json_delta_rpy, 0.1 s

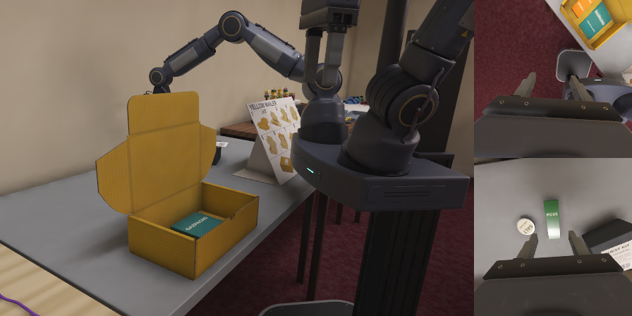R 579 -408 111, 0 1 -100, -66 -75 0, 63. L 293 314 382, 0 0 -100, -1 -100 0, 70. Base. Camera 511 822 396, -17 -95 -28, -99 16 5

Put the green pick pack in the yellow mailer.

{"right": {"position": {"x": -0.2, "y": 0.2, "z": -1.2}, "rotation": {"roll": 0.0, "pitch": 0.0, "yaw": -0.2}}}
